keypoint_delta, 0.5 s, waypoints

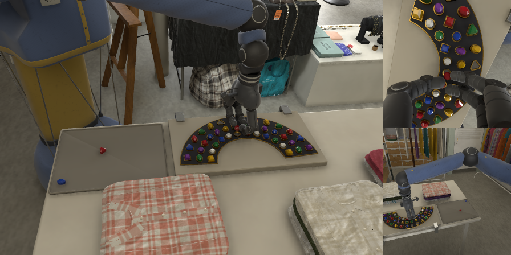R 175 690 789, -1 100 1, -40 -1 92, 4, tips 0 -15 159, 15 15 161, -15 7 159. Base. Camera 725, 2 66 75, 100 -3 0

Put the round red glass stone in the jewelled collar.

R501506500500499502504499494t500503498i500496498m500501500 B500500500
